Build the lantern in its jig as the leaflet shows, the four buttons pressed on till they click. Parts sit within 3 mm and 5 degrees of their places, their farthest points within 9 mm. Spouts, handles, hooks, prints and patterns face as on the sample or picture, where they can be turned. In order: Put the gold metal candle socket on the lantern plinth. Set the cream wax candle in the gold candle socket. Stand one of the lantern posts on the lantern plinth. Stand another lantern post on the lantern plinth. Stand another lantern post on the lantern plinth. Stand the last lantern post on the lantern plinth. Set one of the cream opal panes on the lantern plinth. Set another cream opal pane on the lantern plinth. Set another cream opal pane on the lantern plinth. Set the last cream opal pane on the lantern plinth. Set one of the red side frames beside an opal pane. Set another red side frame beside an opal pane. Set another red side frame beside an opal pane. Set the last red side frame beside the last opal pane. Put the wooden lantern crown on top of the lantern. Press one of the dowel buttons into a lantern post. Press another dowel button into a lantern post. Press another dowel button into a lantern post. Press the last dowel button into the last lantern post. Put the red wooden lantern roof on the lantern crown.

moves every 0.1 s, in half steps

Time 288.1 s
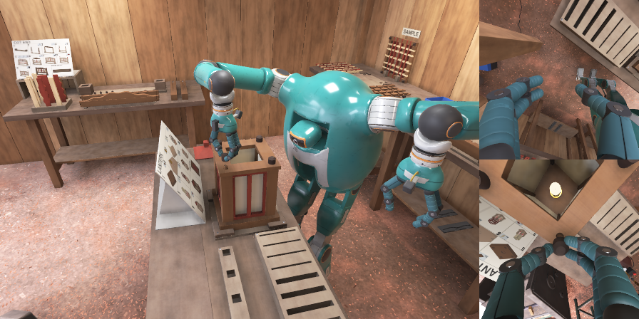C531 R486615456501600500580499440015t500484644i512516646m488516646e468569526 L597613383500600500432500574049t500534645i512467646m488468646e666566410

R499506502
hold
hold
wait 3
R500508500
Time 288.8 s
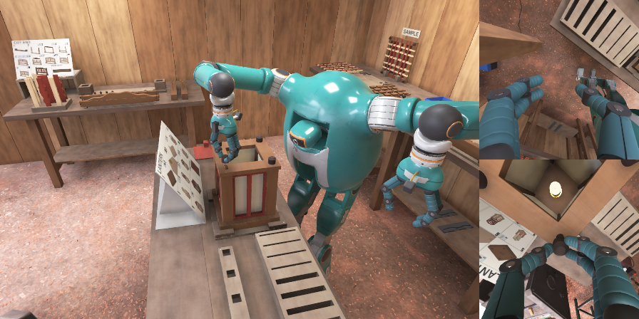C531 R486617456501600500580499440015t500484644i512516646m488516646e468570527 L597613383500600500432500574049t500534645i512467646m488468646e666566410

R500514500498500499500
R500518500499500497500
R500514500499500497500
R500514500
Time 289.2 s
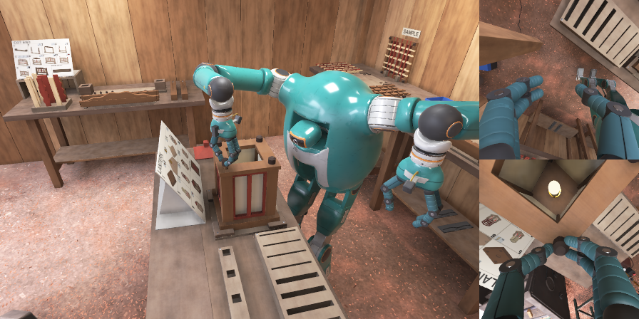C531 R486620456502600499580498440015t500484644i512516646m488516646e467572527 L597613383500600500432500574049t500534645i512467646m488468646e666566410

R500514500
R500514500
R500514500
R500516500
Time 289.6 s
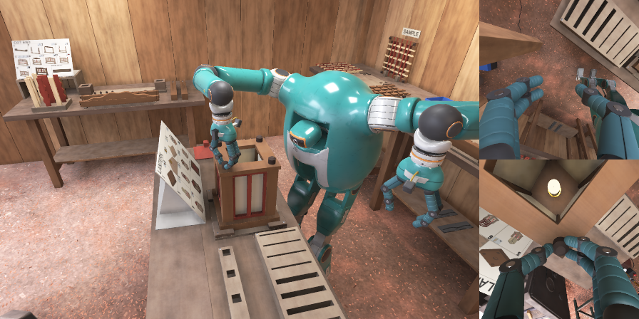C531 R486623456502600499580498440015t500484644i512516646m488516646e467573527 L597613383500600500432500574049t500534645i512467646m488468646e666566410

R500516500
R500516500
R500522500
R500522500
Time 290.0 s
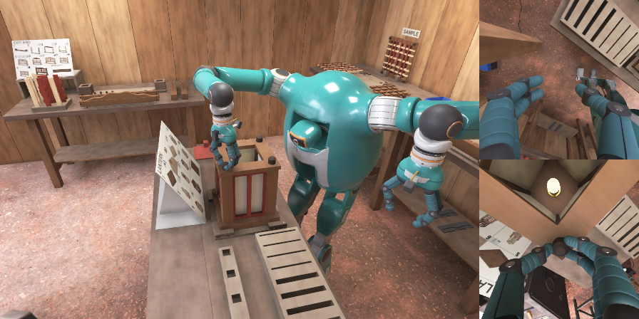C531 R486624456502600498580497440014t500484644i512515645m488516645e467574528 L597613383500600500432500574049t500534645i512467646m488468646e666566410

hold
R499510502t500528484i500478490m500478491
R499502502
hold
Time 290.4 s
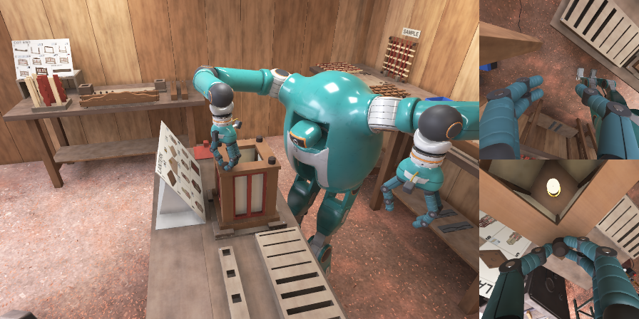C531 R486624456503600499580497440014t500484644i512515645m488515645e466574528 L597613383500600500432500574049t500534645i512467646m488468646e666566410

R499502502
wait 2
Rt500522489i500483493m500483493
R500498500t500508497i500494498m500494498
R500484500t500499500i500501500m500501500
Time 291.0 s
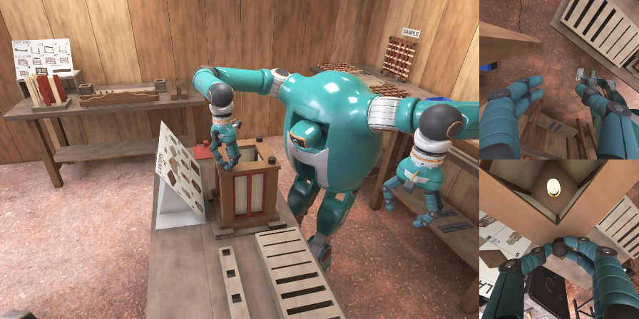C531 R486624456502600499580497440016t500483644i512515645m488516645e466574528 L597612383500600500432500574049t500534645i512467646m488468646e666566410

R499466502t500498500i500502500m500502500e505474502
R498440505500504500500t500498500i500503500m500503500
R497428516500508500500t500494500i500507500m500506500
R491438544500512500500t500485501i500516501m500515501
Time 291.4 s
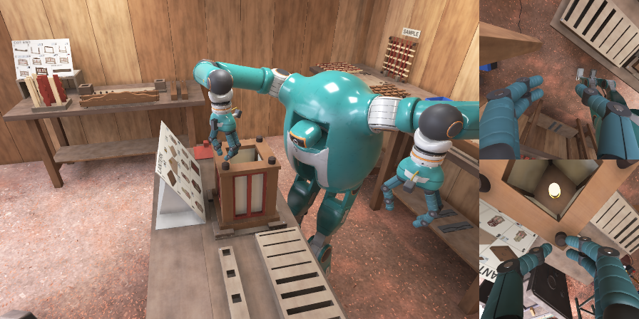C531 R486613457502600499578497438022t500480644i512519646m488519645e468568529 L597612383500600500432500574049t500534645i512467646m488468646e666566410

R483454576502514501500t500485501i500516501m500515501
R481476597500514500500
R479498605500512500500
R478512606502512501500m500503500e486500608
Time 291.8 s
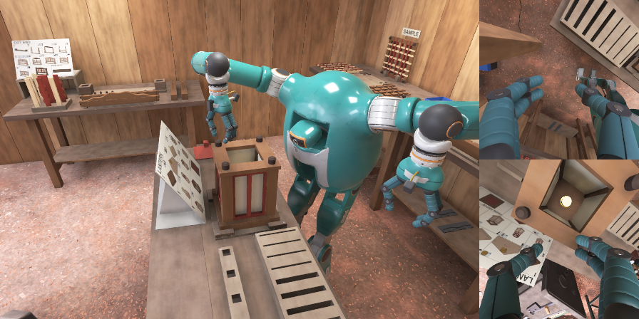C531 R482607476502600498572497430051t500465645i512534647m488533646e463565547 L597612383500600500432500574049t500534645i512467646m488468646e666566410

R479518605503512499500t500499500e494500609
R483522602501512498500t500499500i500501500
R483530602503514499500
R483532602502514501500
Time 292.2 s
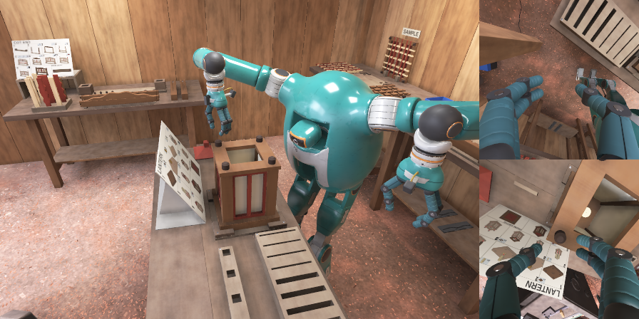C531 R478612499501600499564498424053t500465645i512535646m488535646e463566571 L597613383500600500432500574049t500534645i512467646m488468646e666566410

R483534600500514500500
R483536600500514500500
R483540600502512501500
R482542597503512499500
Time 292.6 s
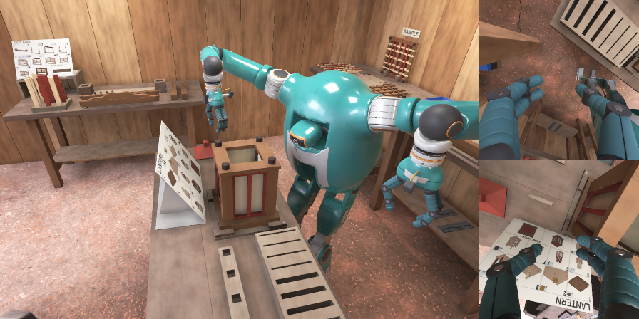C531 R475620521501600499556498417053t500464645i512535646m488535646e471567595 L597612383500600500432500574049t500534645i512467646m488468646e666566410

R482542597501514498500
R481542597500514500500
R481542597502512501500
R479544596502512501500e575486562
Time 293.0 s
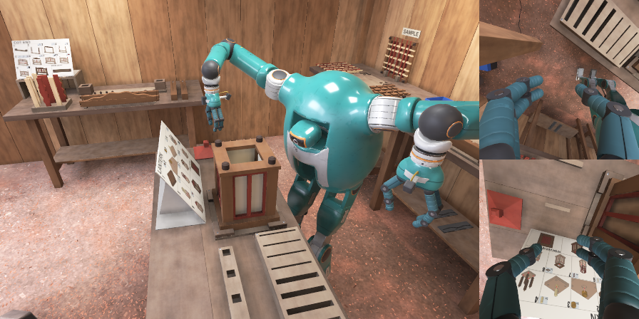C531 R471628539501600499549498413053t500464645i512535646m488535646e486564614 L597612383500600500432500574049t500534645i512467646m488468646e666566410

R475546594502512501500e572488554
R473548593500512500500e566488543
R473550593500514500500e558486531
R472550591502514501500e549488522
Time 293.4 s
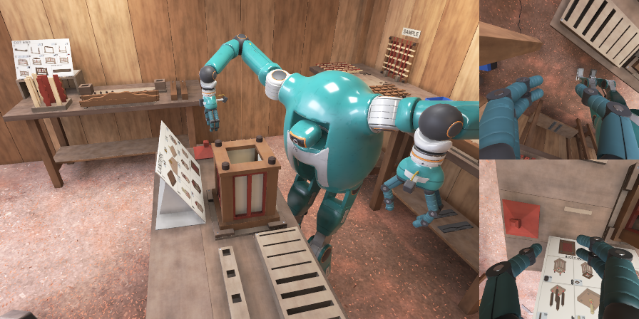C531 R465640562501600498539498408053t500464645i512535646m488535646e501561624 L597612383500600500432500574049t500534645i512467646m488468646e666566410

R469552589502512501500e536492516
R467552588502512501500
R467552588502512501500
R470558585502512501500
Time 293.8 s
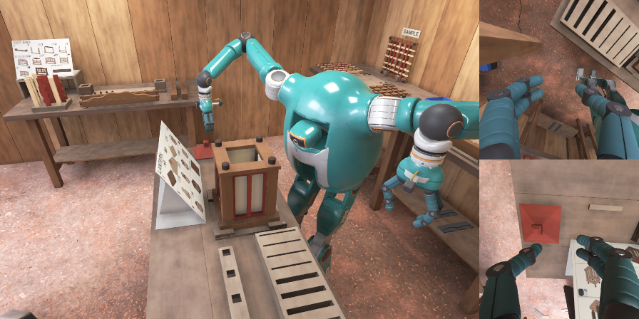C531 R458651581501600499530499405053t500464645i512535646m488535646e507560626 L597612383500600500432500574049t500534645i512467646m488468646e666566410

R472562577499514502500
R479570556500512500500
R487572534502510501500
R493560515502506501500
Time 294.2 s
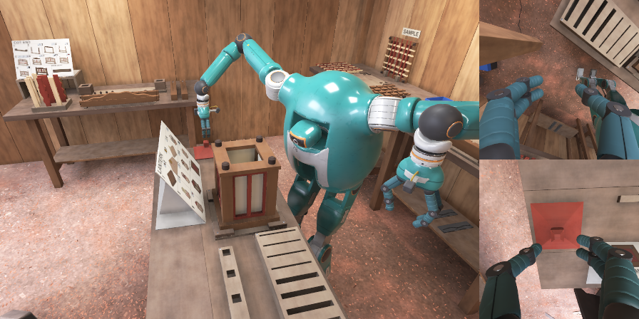C531 R454664593501600499522499403053t500464645i512535646m488535646e502561624 L597612383500600500432500574049t500534645i512467646m488468646e666566410

R498540504
R500518500
hold
R500500500
